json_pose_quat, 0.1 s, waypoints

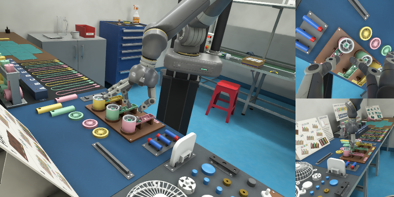R 449 -179 110, 3 -15 -99, 1 -99 15, 27, tips 0 -26 176, 30 122 159, 0 24 178, -30 125 157. Base. Camera 1206 -51 502, -90 -10 -42, -16 98 12
{"arm": {"position": [0.449, -0.179, 0.110], "rotation": [0.077, 0.997, 0.006, 0.013], "gripper": 0.027, "thumb": [0.000, -0.026, 0.176], "index": [0.030, 0.122, 0.159], "middle": [0.000, 0.024, 0.178], "ring": [-0.030, 0.125, 0.157]}, "base": [0.000, 0.000, 0.000]}

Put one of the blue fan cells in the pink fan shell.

{"arm": {"position": [0.472, -0.156, 0.109], "rotation": [0.058, 0.992, 0.116, 0.003], "thumb": [0.000, -0.027, 0.176], "index": [0.030, 0.126, 0.156], "middle": [0.000, 0.025, 0.178]}}
